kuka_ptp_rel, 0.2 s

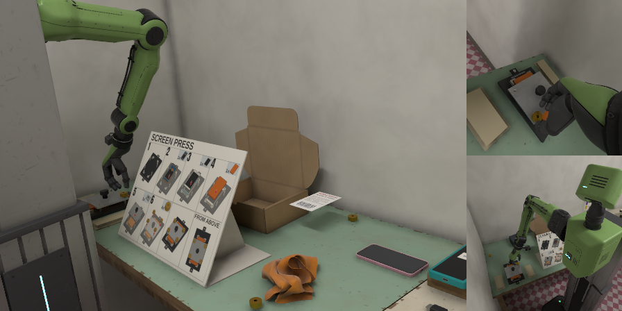R joints -64 79 102 -12 70, 220 -463 77, -18 -10 -98, 97 14 -19, 29, tips 15 25 124, 24 69 125, 6 69 125, -10 40 66. Torso joints 813. Base. Camera -1056 348 528, 67 -70 -26, -74 -67 -10

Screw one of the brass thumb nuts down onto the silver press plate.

PTP_REL {A1 1.49, A2 -3.14, A3 -5.84, A4 11.56, A5 0.16}
GRIP(29.3)
